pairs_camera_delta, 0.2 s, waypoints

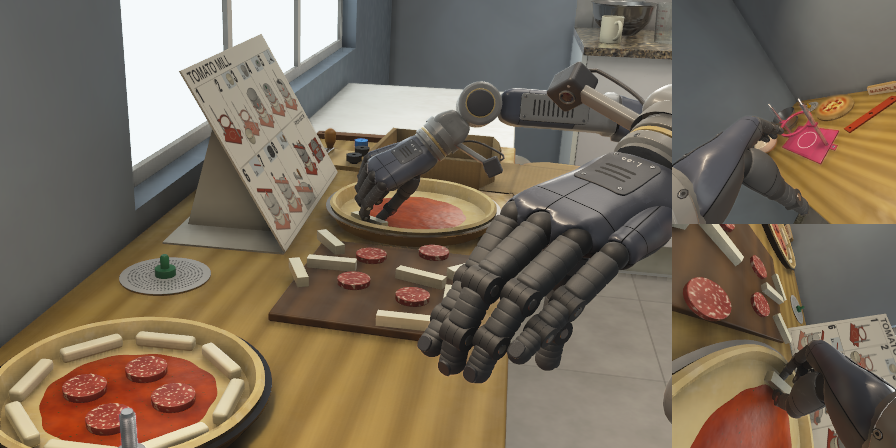R 60 -11 1289, -36 73 58, -79 8 -60, 7, tips 15 31 124, 16 61 124, 6 44 73, -9 40 65, -21 39 58. L 99 74 487, -38 91 15, 68 17 71, 96, tips 15 12 123, 21 -106 124, 4 -106 125, -13 -107 122, -28 -104 102. Base. Camera 1322, 2 -94 -35

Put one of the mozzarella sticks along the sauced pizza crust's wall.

R: position x=-2 y=-27 z=-18 rotation rx=-0.1 ry=-0.2 rz=-0.2 grip=+2 thumb thumb_x=+0 thumb_y=-2 thumb_z=+0 index index_x=+0 index_y=+4 index_z=+1 middle middle_x=+0 middle_y=+0 middle_z=+1 ring ring_x=+0 ring_y=+0 ring_z=+1 little little_x=+0 little_y=+0 little_z=+0 | L: position x=+0 y=+0 z=+0 rotation rx=+0.3 ry=-0.4 rz=+0.0 | base forward=-1 left=-1 turn_left=+0.0
